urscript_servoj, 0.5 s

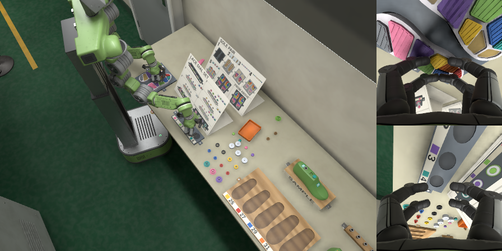R joints 49 -19 68 67 48 -131 -45, 370 -524 68, 14 -15 -98, 72 70 0, 37, tips 18 -26 131, 18 26 131, -18 26 131, -18 -26 130. L joints -54 -26 37 111 118 145 52, 281 -50 34, 17 -11 -98, 54 84 0, 29, tips 18 22 132, 18 -24 131, -18 -7 131, -18 7 130. Torso joints 722. Base. Camera 205 -1303 1593, 8 47 -88, 95 -30 -8
servoj([0.8484, -0.3358, 1.1789, 1.1765, 0.8399, -2.2865, -0.7848]) # right
rq_move(181) # right
set_thumb([0.018, -0.026, 0.131]) # right
set_index([0.018, 0.026, 0.131]) # right
set_middle([-0.018, 0.026, 0.131]) # right
set_ring([-0.018, -0.026, 0.130]) # right
servoj([-0.9472, -0.4588, 0.6476, 1.9401, 2.0634, 2.5229, 0.9076]) # left
rq_move(195) # left
set_thumb([0.018, 0.022, 0.132]) # left
set_index([0.018, -0.024, 0.131]) # left
set_middle([-0.018, -0.007, 0.131]) # left
set_ring([-0.018, 0.007, 0.130]) # left
set_torso([0.722])
set_base([0.000, 0.000, 0.0000])

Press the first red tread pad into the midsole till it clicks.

rq_move(180) # right
set_middle([-0.018, 0.026, 0.130]) # right
servoj([-0.9480, -0.4666, 0.6700, 1.9361, 2.0440, 2.5459, 0.8893]) # left
rq_move(165) # left
set_thumb([0.018, 0.030, 0.131]) # left
set_index([0.018, -0.034, 0.133]) # left
set_middle([-0.018, -0.022, 0.130]) # left
set_ring([-0.018, 0.022, 0.130]) # left
